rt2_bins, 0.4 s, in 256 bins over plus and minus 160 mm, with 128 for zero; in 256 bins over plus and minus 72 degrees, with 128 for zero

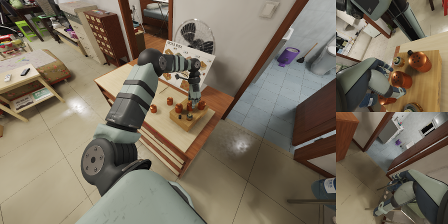R 345 -460 288, 1 -1 -100, 100 -4 1, 81, tips 13 -10 103, 18 89 104, 3 90 105, -11 90 102. L 525 254 134, 2 2 -100, 59 80 3, 36, tips 13 -6 104, 12 -72 105, 6 -36 61, -8 -34 54. Base. Head 43 52. Camera 110 51 617, 45 42 -79, 68 -73 0

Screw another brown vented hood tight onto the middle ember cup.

0 128 128 128 128 128 128 0 128 128 128 128 128 128 128 128 128 128 128 128 128 128 128 127 128 211 141 128 128 128 128 128 128 128 128 129 128 128 128 128 128 128 128 128
